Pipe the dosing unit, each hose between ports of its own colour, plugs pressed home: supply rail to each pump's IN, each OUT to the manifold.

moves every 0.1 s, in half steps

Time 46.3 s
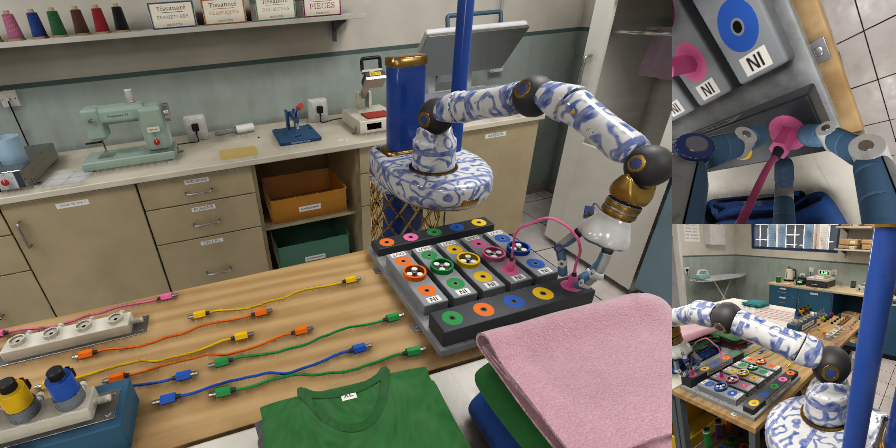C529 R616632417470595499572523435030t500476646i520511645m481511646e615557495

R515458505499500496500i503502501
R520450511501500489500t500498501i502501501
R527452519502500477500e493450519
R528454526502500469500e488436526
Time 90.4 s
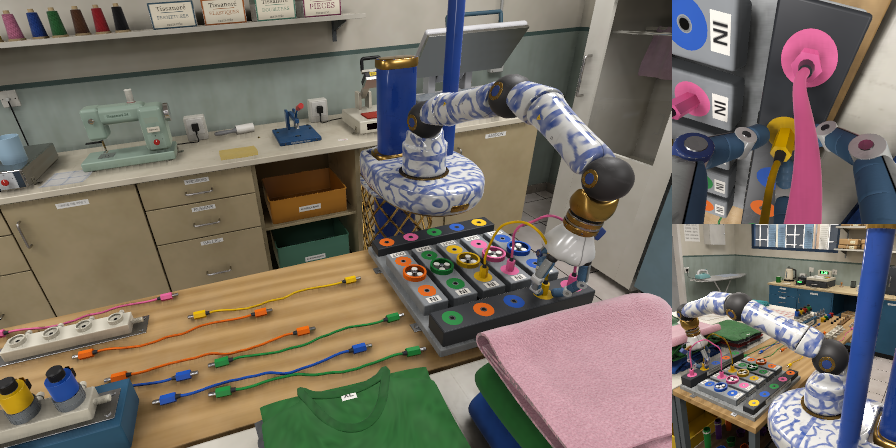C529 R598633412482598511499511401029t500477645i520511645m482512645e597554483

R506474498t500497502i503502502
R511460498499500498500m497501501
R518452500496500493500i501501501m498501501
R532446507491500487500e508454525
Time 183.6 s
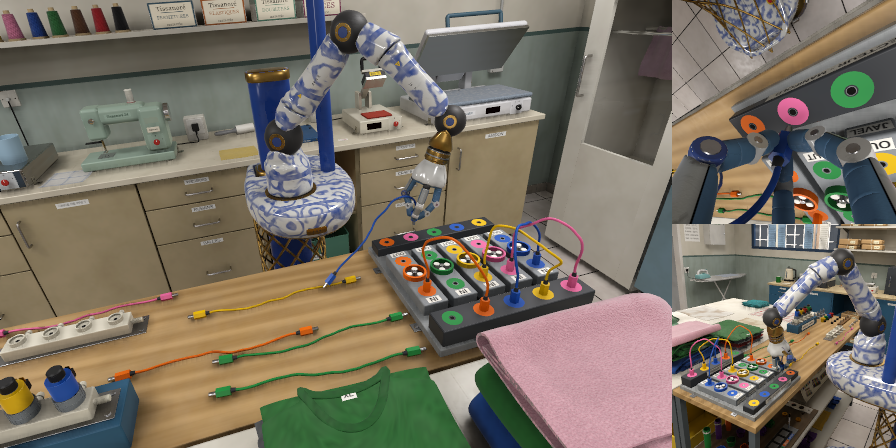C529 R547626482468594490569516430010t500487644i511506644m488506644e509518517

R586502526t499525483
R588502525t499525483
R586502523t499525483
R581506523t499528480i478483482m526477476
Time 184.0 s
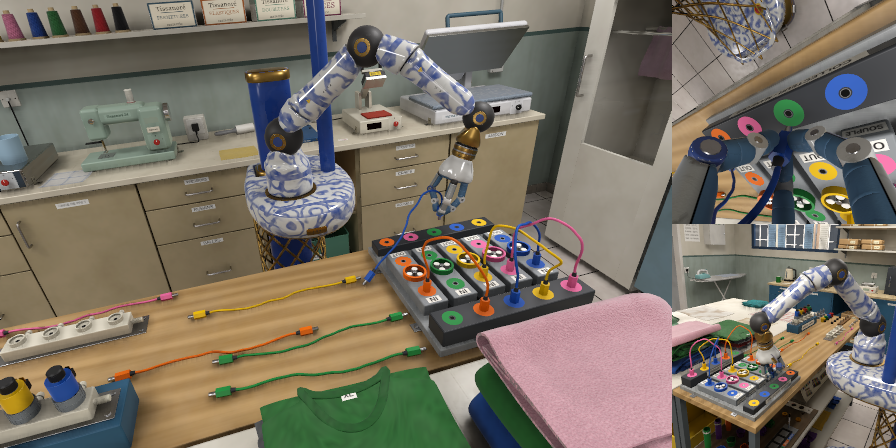C529 R565626488468594490569516430010t500487644i511506644m488506644e519527518

R568512520t499531476i475482477m530476471
R549522513t499533473i472480473m533475466
R529526509t499533473
R511524504t498529478i473481475m531475469
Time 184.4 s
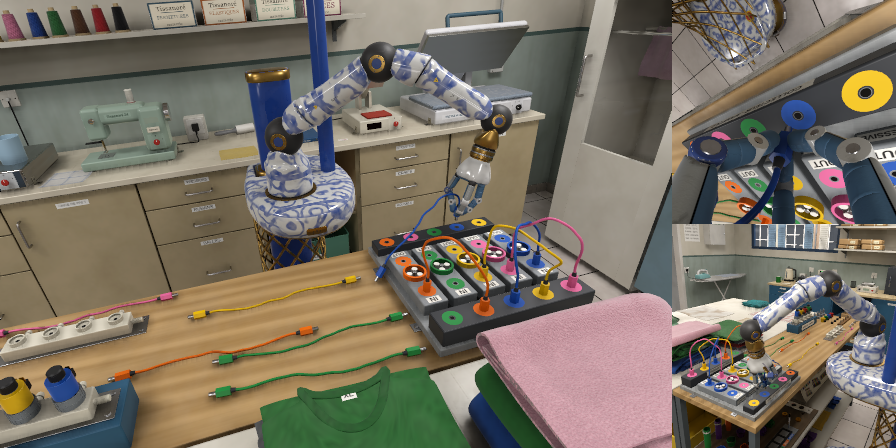C529 R576630491468594490569516430009t500488644i511506644m488506644e526536518

R503514500t498524484i479484483m525477477
R499506498t498522486i483486486m522479480
Rt498526483
Rt498526483
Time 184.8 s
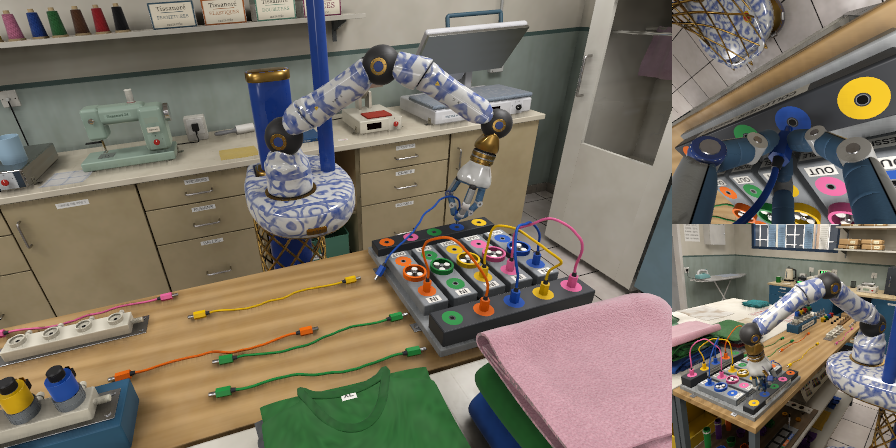C529 R577632491468594490569516430010t500487644i511506644m488506644e527537518

Rt498526482
Rt498526482
Rt498526482
R500502500499500498500t498526482m522479480
R500506500499500496500t498526482
R497510500498500494500t498526482
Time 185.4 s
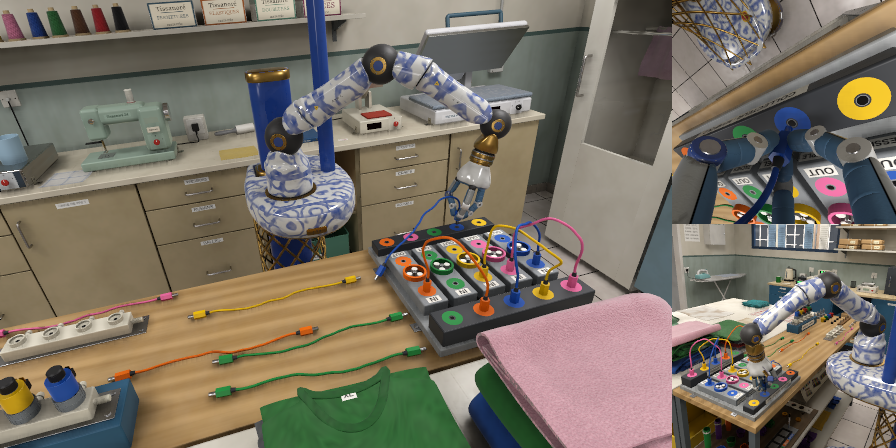C529 R576632491469595490569515430010t500487644i511506644m488506644e526536519

R497512500498500494500t498526482
R500512500t498526482
R500512500t498526482i484486487
R499510498t498526482
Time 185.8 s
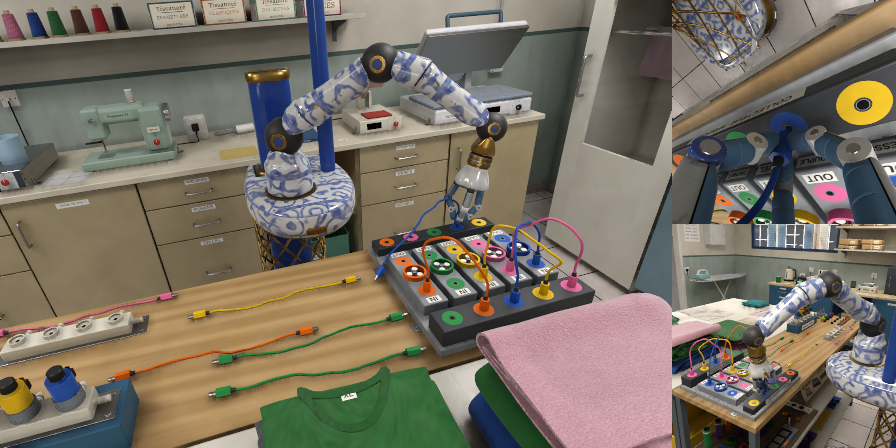C529 R576635491472595489570512429010t500487644i511506644m488506644e526536519

R499506498t498526482
R500504500t498529479i480484483m526477476
Rt498532476i476482479m530475471
Rt498534473i473480475m533474466
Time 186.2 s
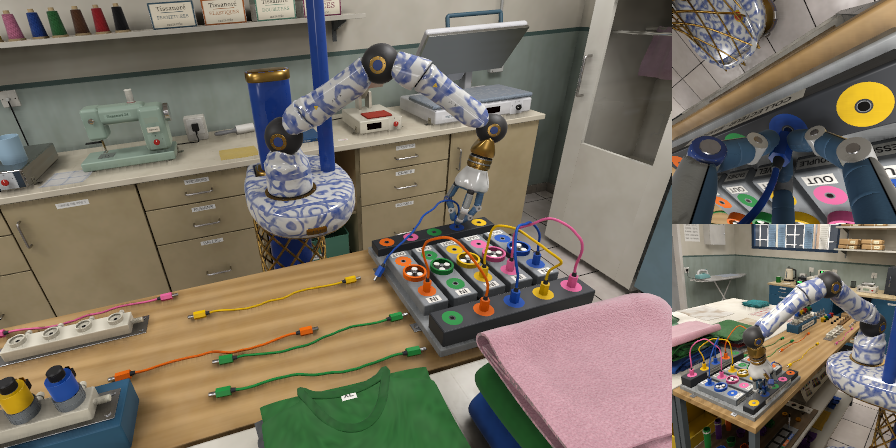C529 R576636491472595489570512429009t500487644i511506644m488506644e526536519

Rt498533475
Rt498531477
R497506500t498531477
R498508501t498531477
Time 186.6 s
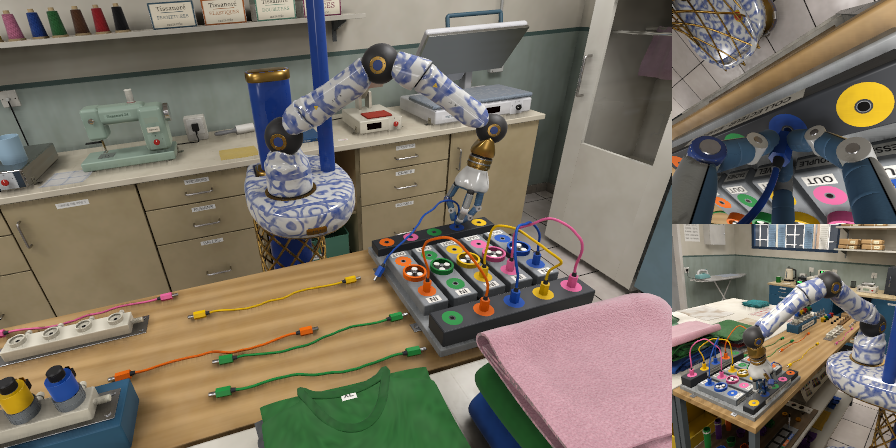C529 R576636491472595489570512429009t500487644i511505644m489505644e526536519

R500512500t498531477
R500518500t498531477
R499522498t498531477
R497524500t498531477i474481476m532475467
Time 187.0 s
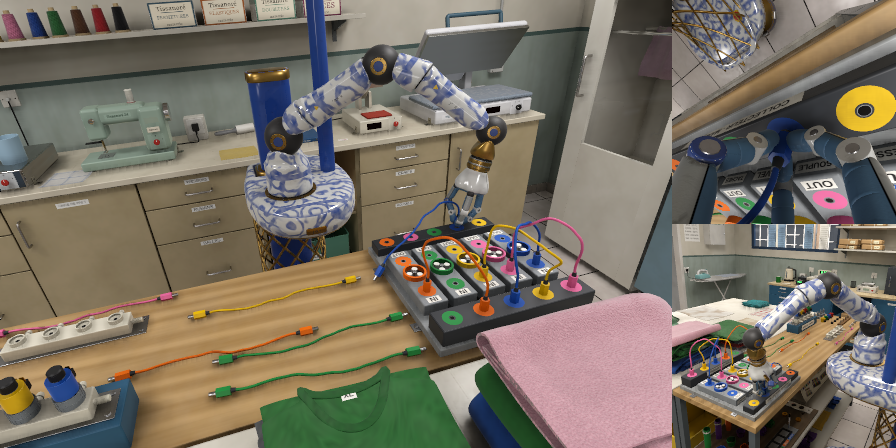C529 R577637491472595489570512429009t500487644i510505643m488505644e527537519

R497530500500500500500t500530479i467482468m536481466
R497534500
R497528500
R499532498
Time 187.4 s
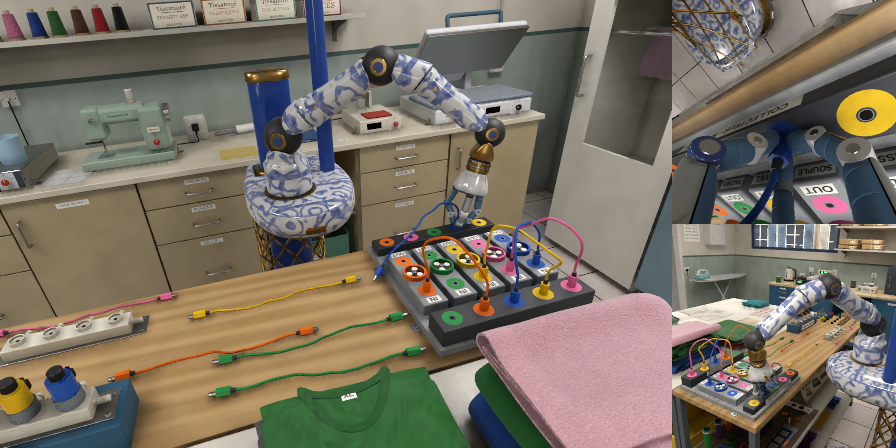C529 R577639491473596488570511429009t500487644i510505643m488506644e527537519

hold
hold
hold
hold
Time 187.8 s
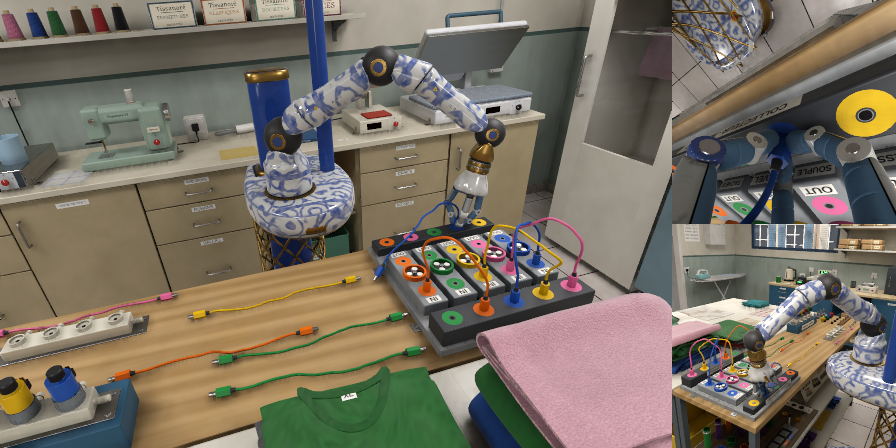C529 R577639491473596488570511429009t500487644i510505642m488505643e527538519

R497526500
R497522500
R497514500
R497506500
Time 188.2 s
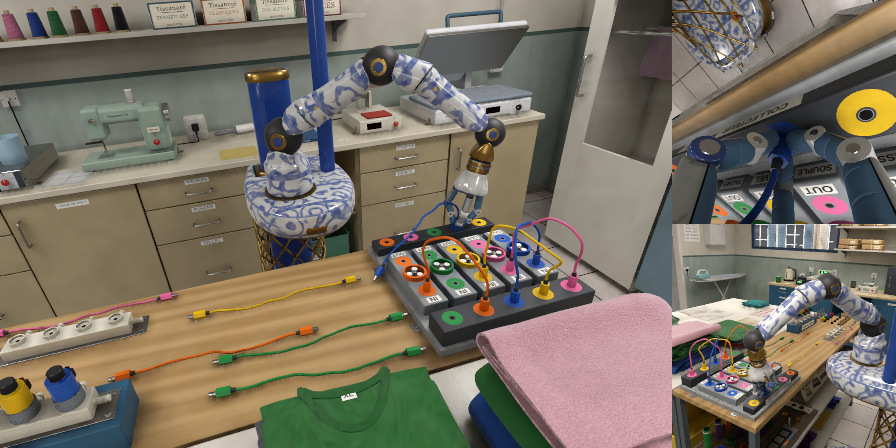C529 R577639491473596489570511429009t500487644i510505643m488506643e527537519

R499502498
R499500498
hold
R500500500
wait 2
Rt500517491i481489486m521488486
Rt500501500i499500500m501500500
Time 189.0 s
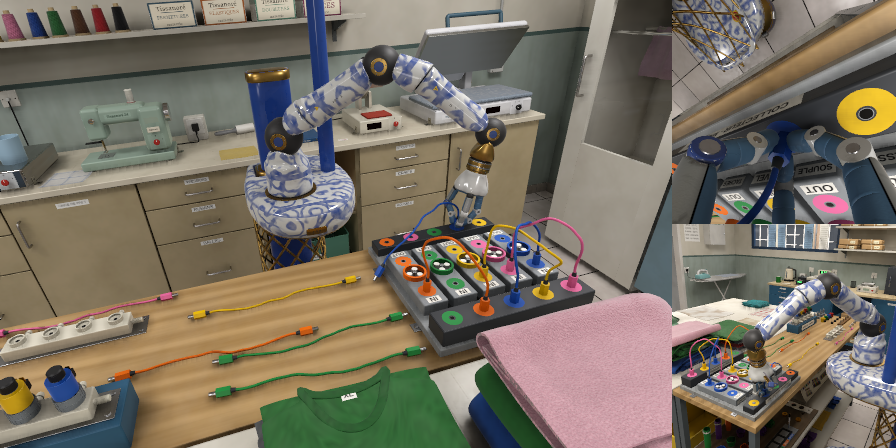C529 R577638491472595489570512429010t500486644i510505643m488506644e527537519

Rt500499500i501500500m499500500
Rt500499500i501501500m499500500
Rt500499499i501501499m499500499
Rt500498499i502501500m499501499
Rt500492501i508505502m494504501
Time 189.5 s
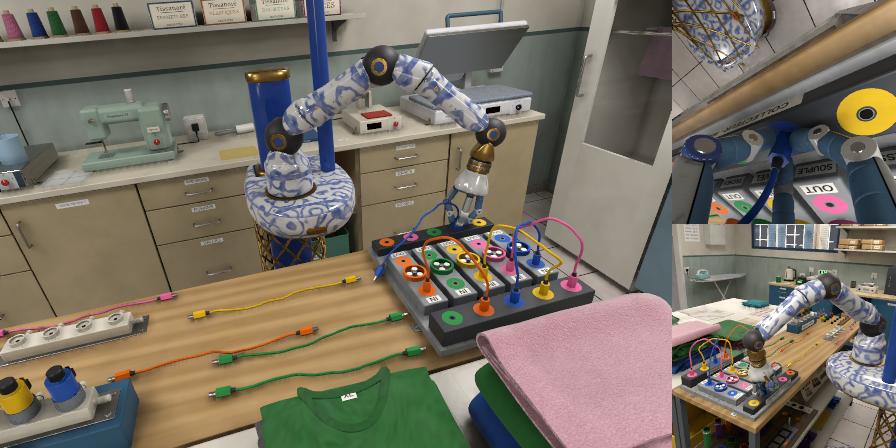C529 R577638491472595489570512429017t500483644i513507643m485508644e527537519

Rt500491502i509505503m492506502
Ri508505503m493504502
Ri509505503
R500500500502500496500i510506504m498501501
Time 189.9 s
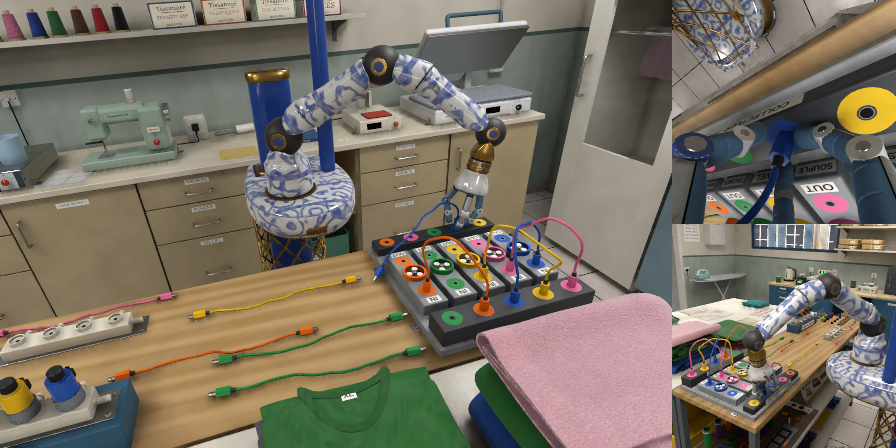C529 R576638491472595489570512429030t500475646i516509644m478512646e527537519

R499500498505500488500i511507504
R497498500507500475500i512507504
R497498500513498460500i512507504e450442485
R497496500515498450500i511507503
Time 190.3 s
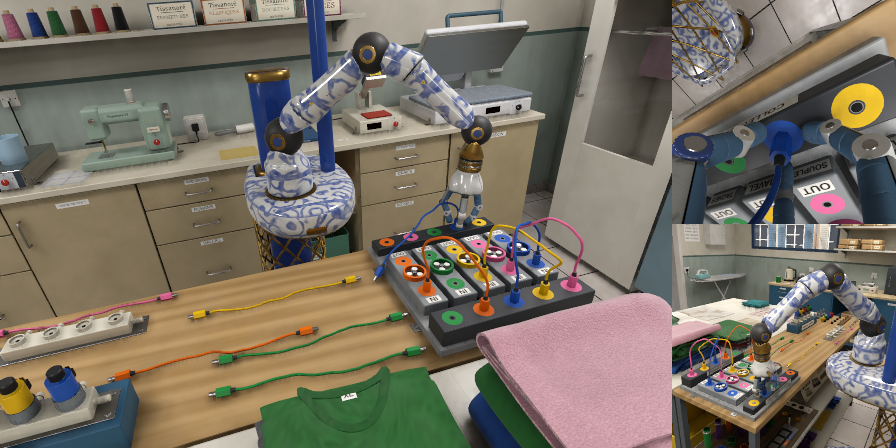C529 R577638491489599494572504430036t500474646i523513646m478513647e521529517

R496494498518500445500i508505503
R497492500520500443500i500500501
R496492498520500443500i494497499
R496494498520498443500i493496498
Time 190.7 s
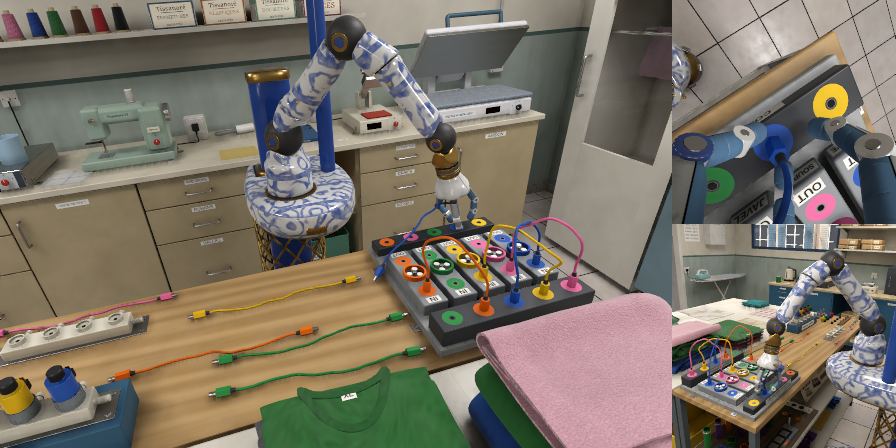C529 R577637492533594508569482430039t500474646i526515648m478513647e505519505

R497498500518498445500i495497498
R500500500518498445500
R505498503518498442500
R513494502520500440500
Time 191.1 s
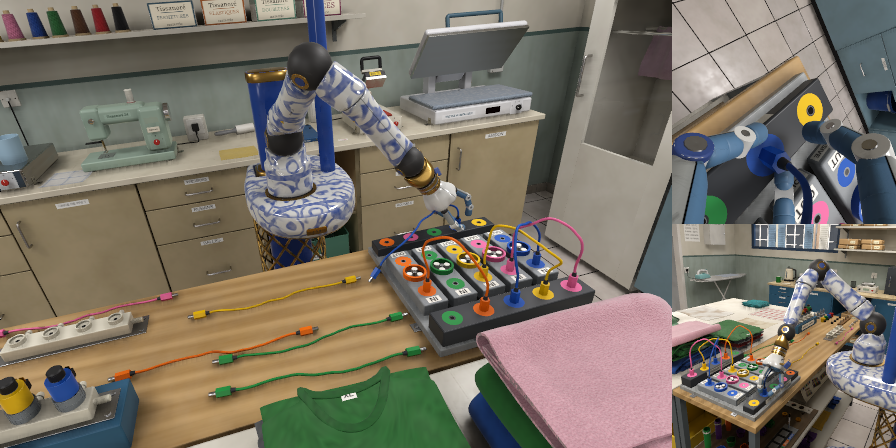C529 R578636492565573519559466427036t500475646i523513647m478513647e485529473

R518494503518500442500
R518492503513500454500
R517490501
R515488505501500504500
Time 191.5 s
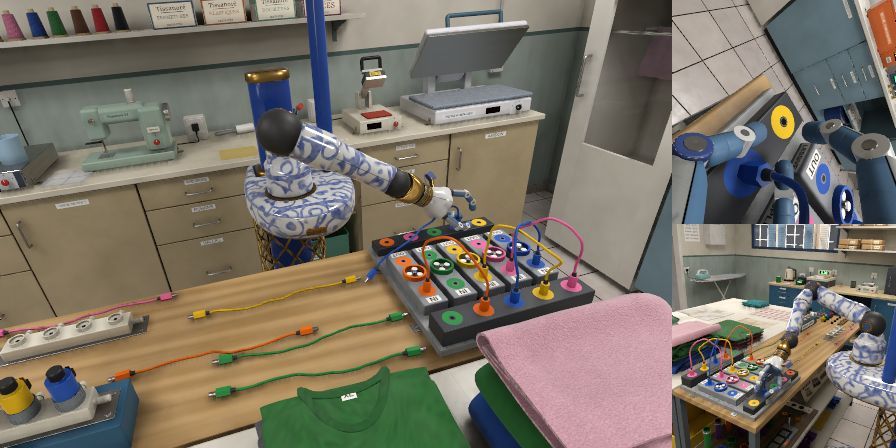C529 R582634492581555523550458424036t500475646i523513647m478513647e468557453

R517484507492498531500
R517480507487500549500
R520472504485500553500
R522462504485502553500e620368706
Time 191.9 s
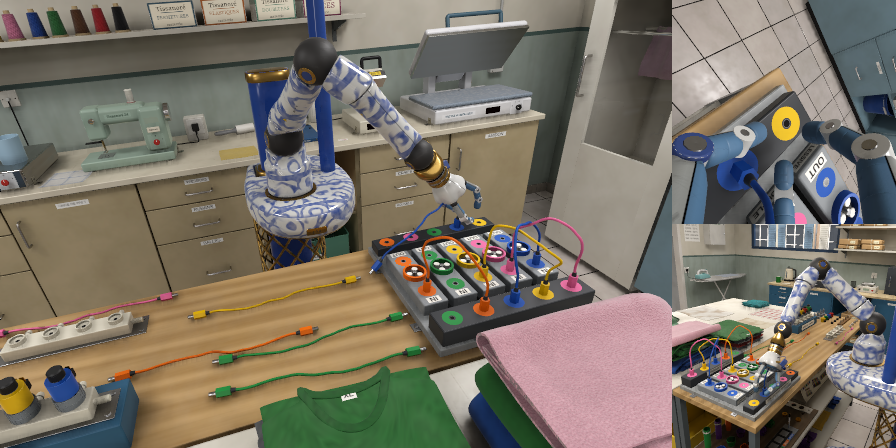C529 R585631494559579518563470428036t500474646i523513647m478513647e488527477

R524458503483502554500e604422690
R524460503482502558500e591468657
R522464504480500560500
R520464504480500557500
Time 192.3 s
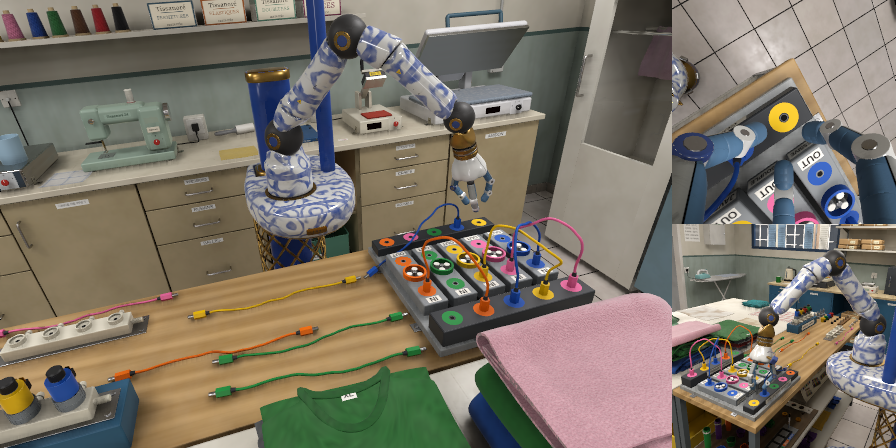C529 R588624495523597508571488431036t500474646i523513647m478513647e506519508

R515456503482502550500
R513440502487502537500
R507420502491500523500
R503406500496500511500
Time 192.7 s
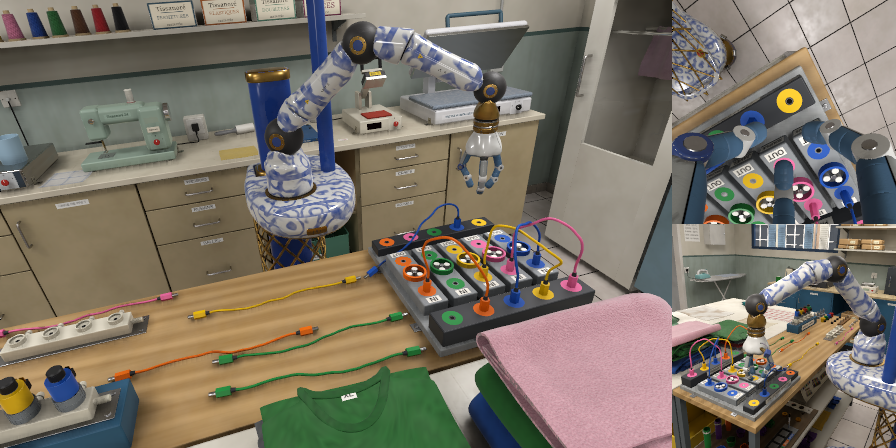C529 R590610495501600500572499431036t500474646i523513647m478513647e515523516

R500400500
R500410500
R500432500
R500460500
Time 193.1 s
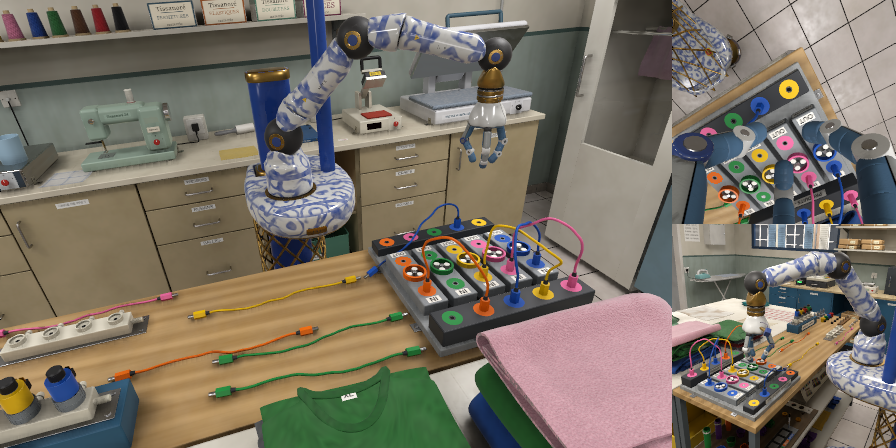C529 R590594495501600500572500430036t500474646i523513647m478513647e512520517

R502482499
hold
hold
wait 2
B500503500
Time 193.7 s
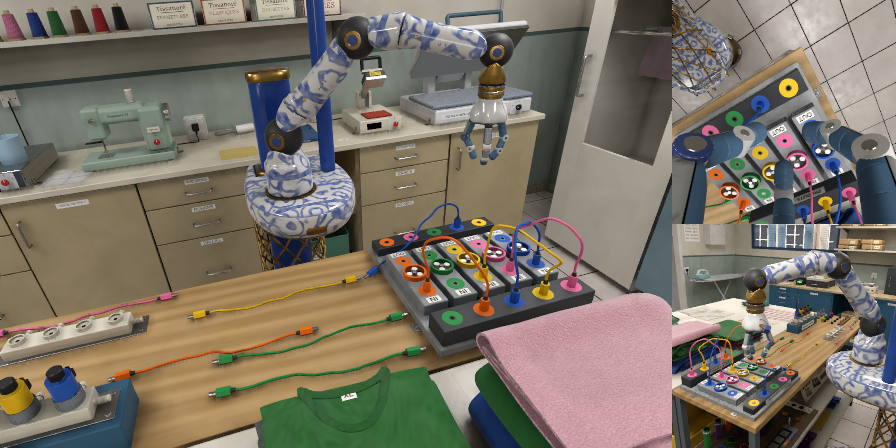C529 R590593495500600500572500430036t500474646i523513647m478513647e512520517

B499507500
B499512500
B498517500
B498521500
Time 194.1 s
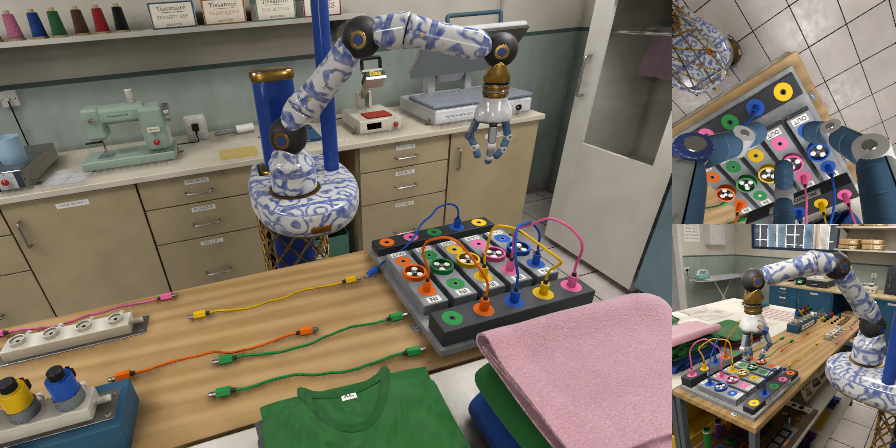C529 R594592497500600500572500430036t500474646i523513647m478513647e516520518

B498525500
B497528501
B497531501
B496535500
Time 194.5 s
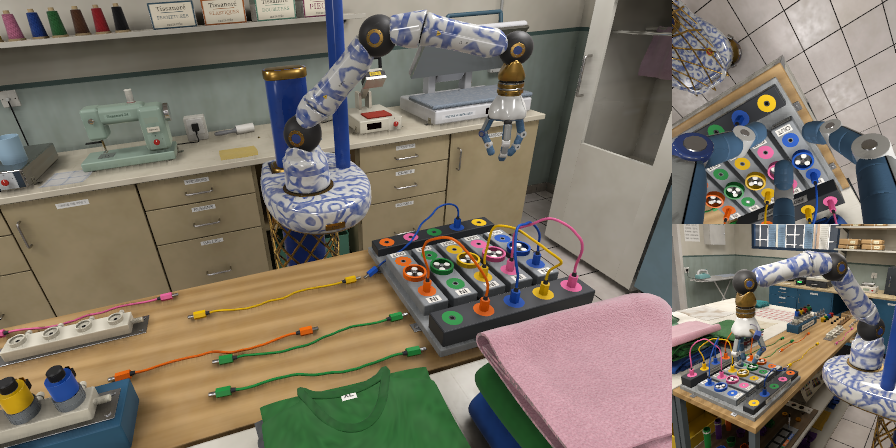C529 R605593501500600500572500431036t500474646i523513647m478513647e527520523

B497538500
R500500500 B496540500
B496542501
B495544500
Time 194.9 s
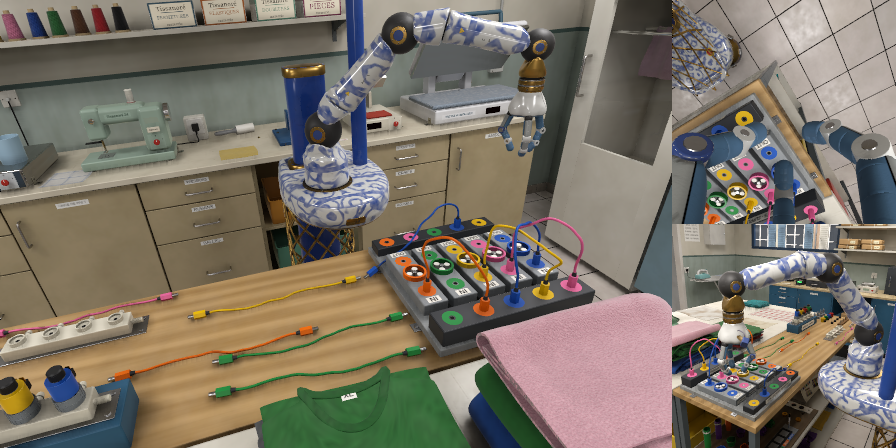C529 R620593507500600500572500431036t500474646i523513647m478513647e542520529

B496546501
B496547500
B496547501
B495547500
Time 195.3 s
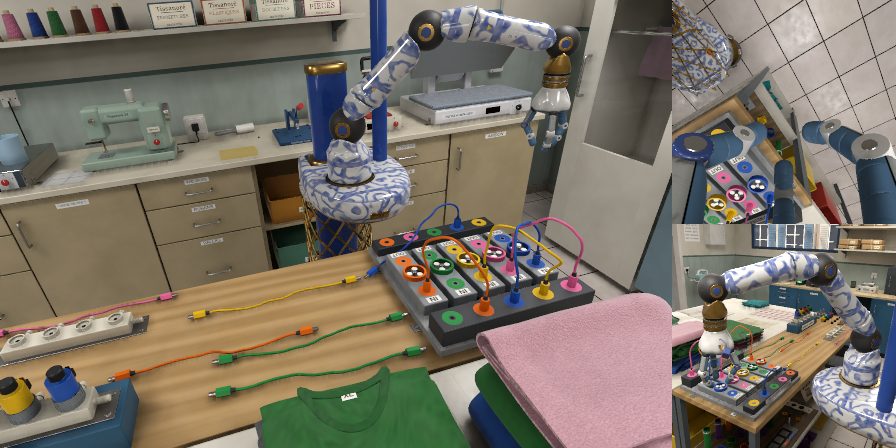C529 R638593514500600500572500431036t500474646i523513647m478513647e560520536

B495546501
B495545500
B496543501
B496542500
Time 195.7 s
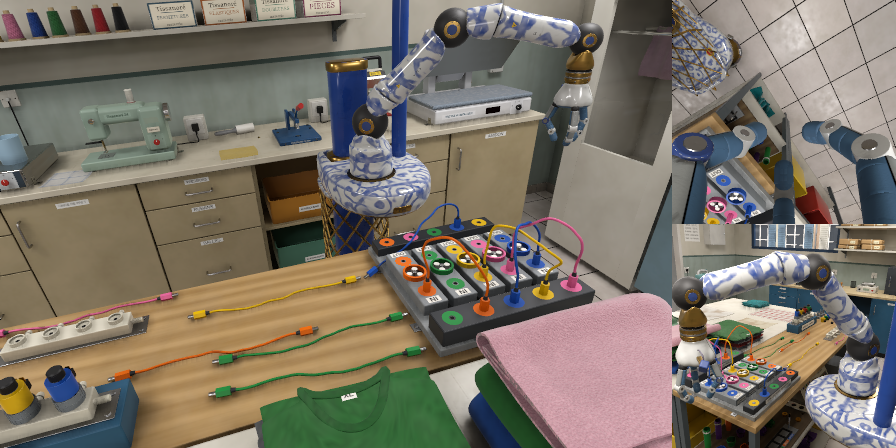C529 R654593521500600500572500431036t500474646i523513647m478513647e578520543

B496540500
B496537500
B497535501
B497531501
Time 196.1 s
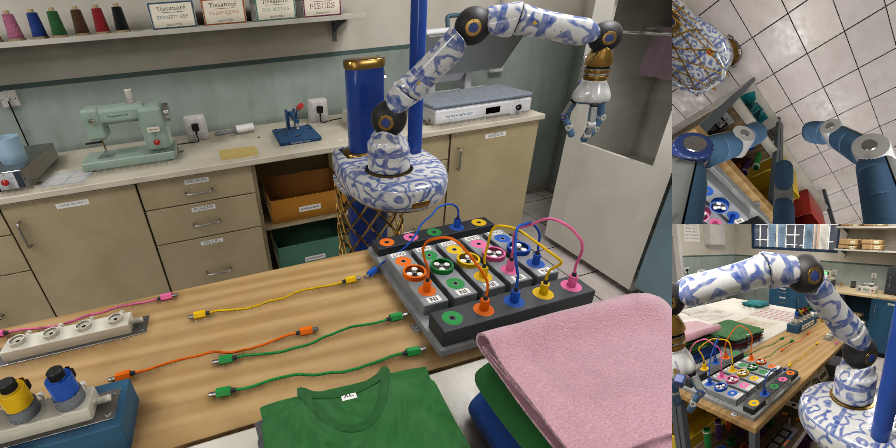C529 R671593528500600500572500431036t500474646i523513647m478513647e593520549

B497528500
B497524500
B498520500
B499515500
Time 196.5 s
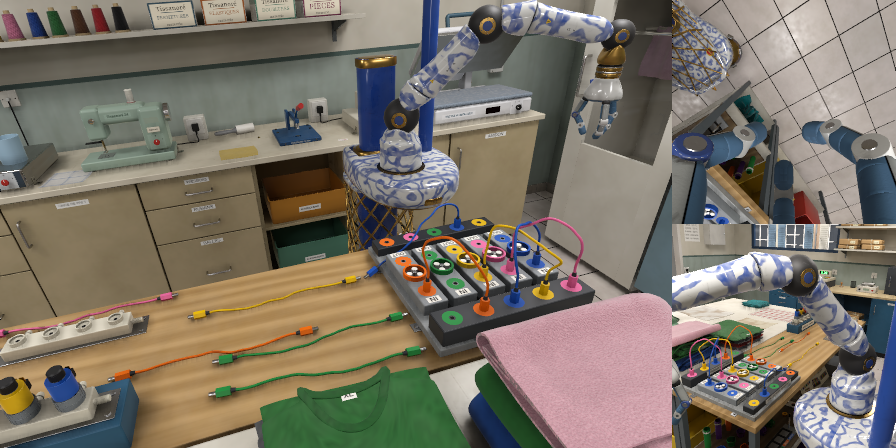C529 R681593532500600500572500431036t500474646i523513647m478513647e603520553

B499511500
B499507500
hold
hold
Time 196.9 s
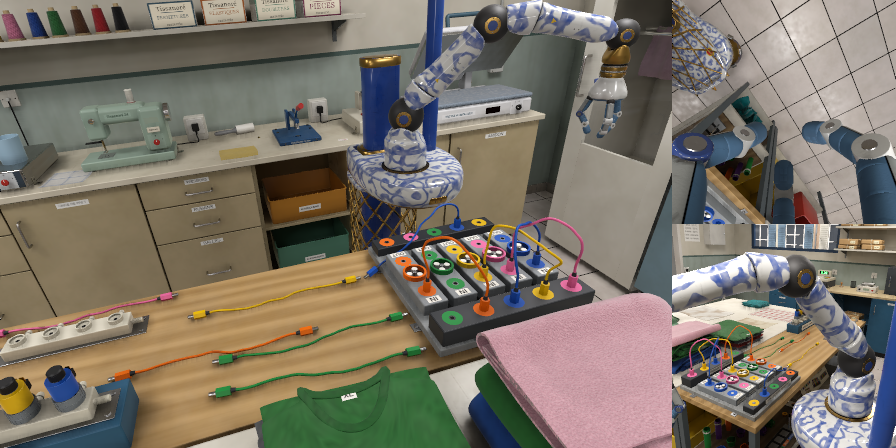C529 R684593533500600500572500431036t500474646i523513647m478513647e606520554

hold
hold
hold
R483502493500508500500i499499500m501500500
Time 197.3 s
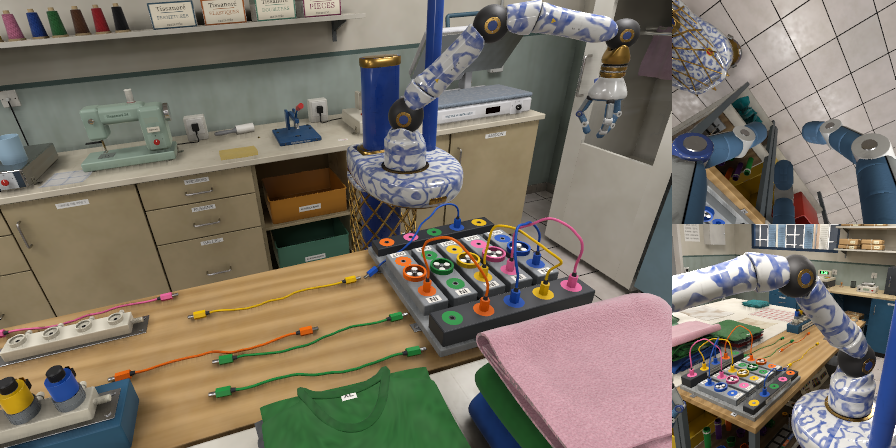C529 R684593533500600500572500431036t500474646i523513647m478513647e606520554

R464504486498518501500t500505498i493495497m508496497
R437506476498532504500t500502500i498499500m502499500
R414508468497544505500t500506498i493496497m507496497
R402512463495552507500t500499501i502501501m497501501
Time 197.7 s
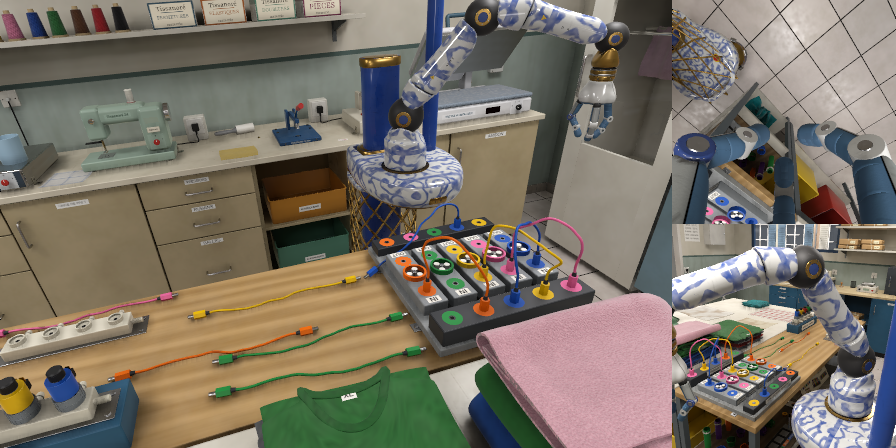C529 R672594528498600499556500417027t500478645i519511645m482511645e598514555

R396512460495554507500t500498501
R395512459495554507500m496502502
R394512460494556505500
R395512461492556507500
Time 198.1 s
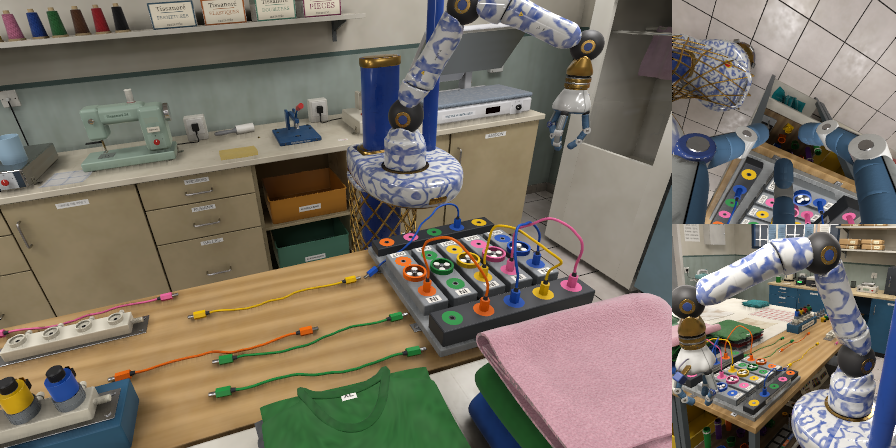C529 R650597520494600497520498402031t500476646i520511646m479512646e586507557

R395512461492554507500
R396512460492554507500
R396512460491554505500
R396512460491554505500
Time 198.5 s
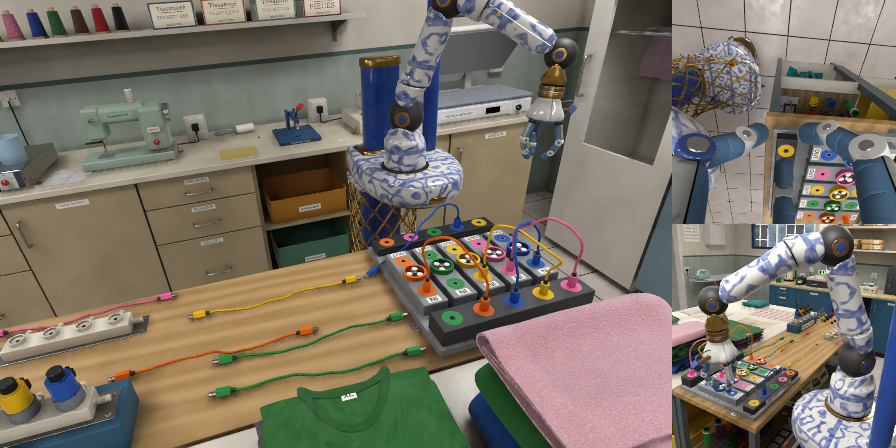C529 R628600512489599495481493402032t500476646i520512646m479512647e576503558

R396512460490554504500
R395514461488552505500
R396512463488552505500
R398512462488554505500
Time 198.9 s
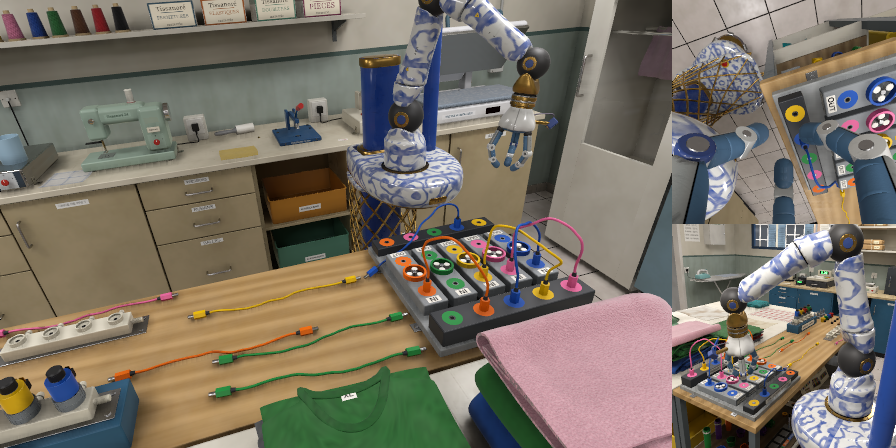C529 R606603503485599492445485418032t500476646i521512646m479512647e567500559

R396512460487554503500
R396514460487554503500
R396512460486552502500
R396512460484552503500
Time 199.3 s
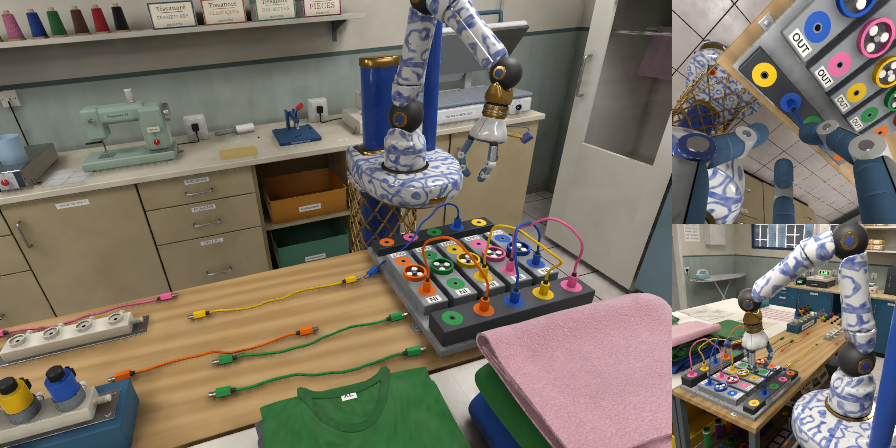C529 R585605495480598491418478446032t500476646i521512646m479512647e562500559

R396512460484552503500
R396514460484552503500
R398514459483552502500
R396512460483552502500
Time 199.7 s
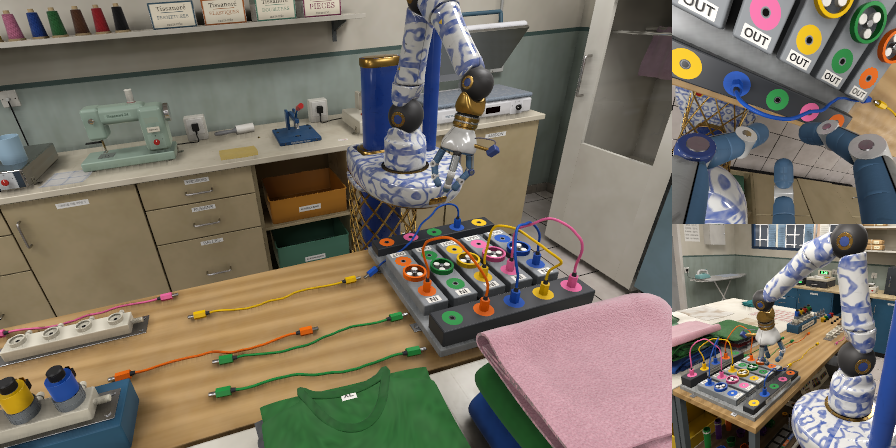C529 R563608487476596489405474483032t500476646i521512646m479512647e560500557

R396512460482552500500
R397512457480552501500
R398512459480550501500e521510463
R401516459480548501500
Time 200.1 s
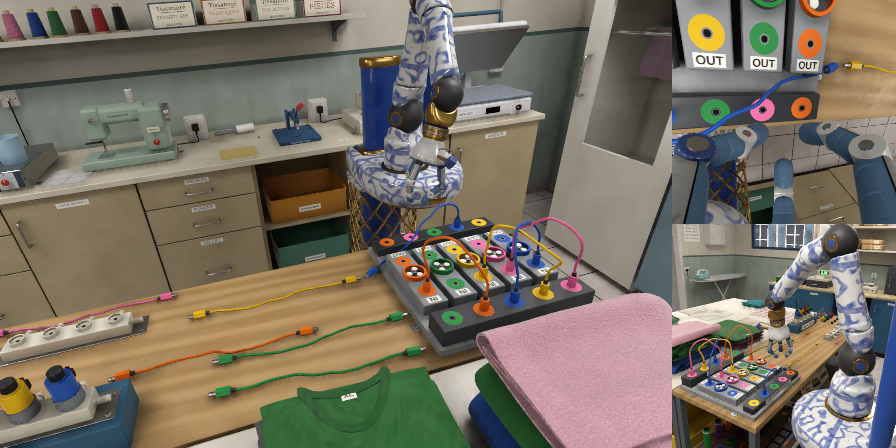C529 R541611478471595487406475523032t500476646i521512646m479512647e562501550

R406520462480546501500
R417526466483540502500
R433528471484534500500
R452526478489524499500
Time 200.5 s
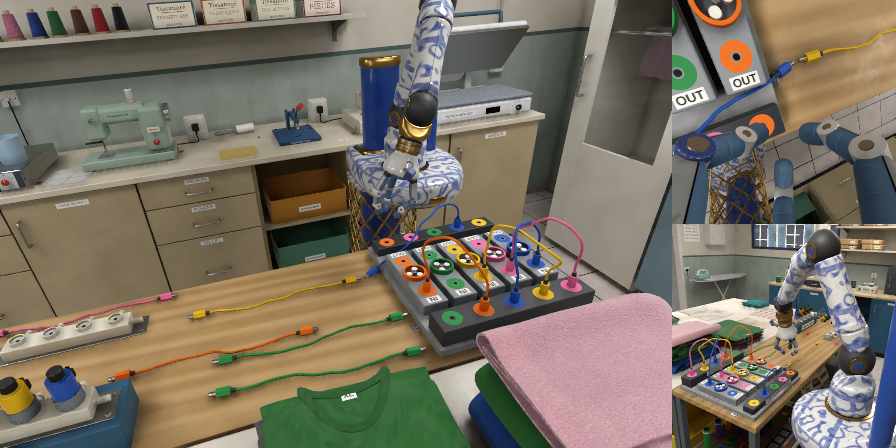C529 R525616472468593485416479550032t500476646i521512646m479512647e566505539

R470518487493514501500
R486510493
R496502498
hold
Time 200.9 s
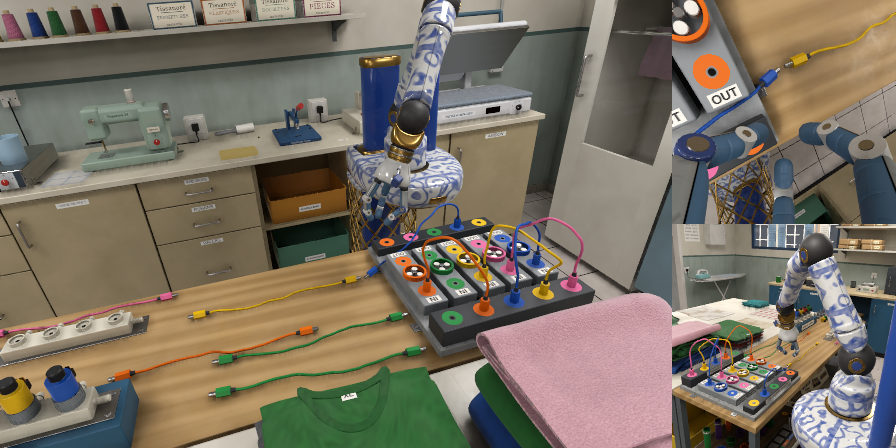C529 R519619470466593484421481558032t500476646i521512646m479512647e566507535

hold
R499512490503504500500
R494524481507508499500
R487544466516514497500
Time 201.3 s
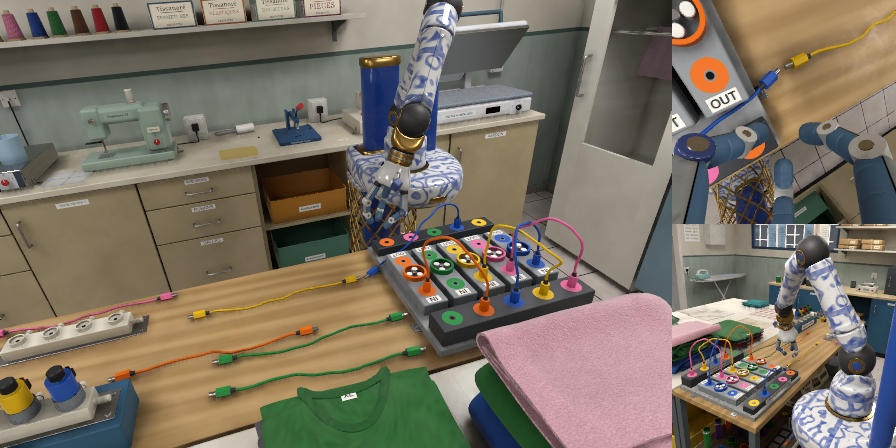C529 R519620469466593486422480560032t500476646i521512646m479512647e567509531

R483560456520520496500
R481572448524522497500
R482576449524522497500
R484570461519518497500
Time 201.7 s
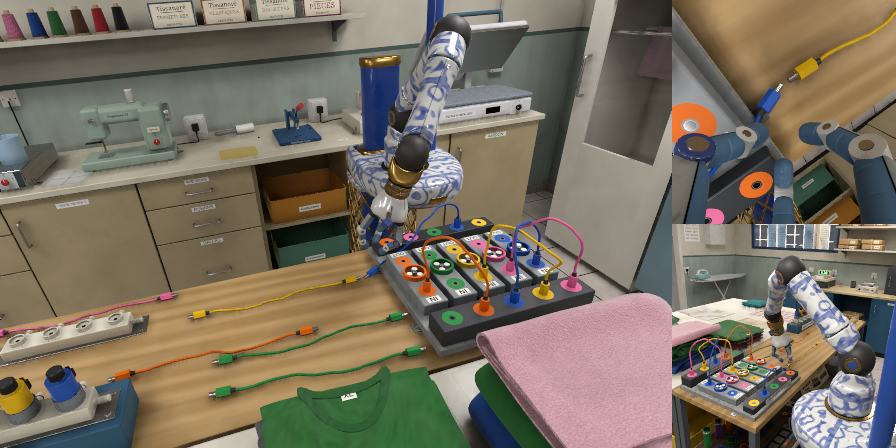C529 R515635459467594509432470567032t500476646i521512646m479512647e567526509

R486560472511512498500
R491548487506506500500
R493538495503502500500
R496526501
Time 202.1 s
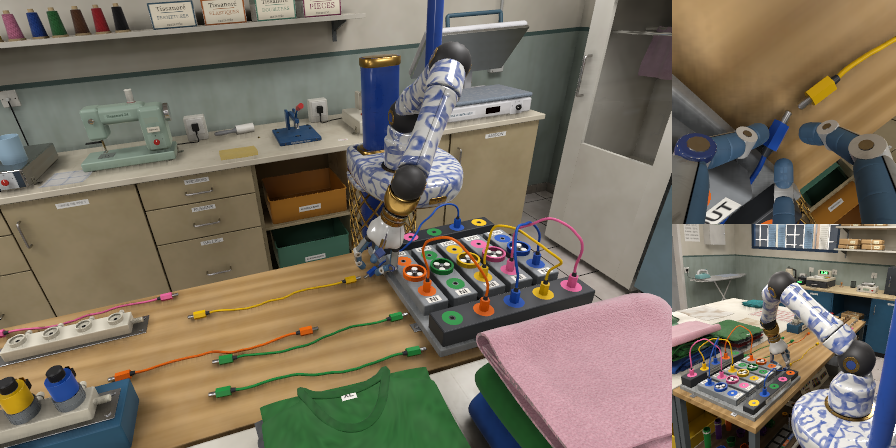C529 R513646455469594517436466569031t500477646i521512646m479512647e565537500

R500520503
hold
R504502502
hold
Rt500498501
hold
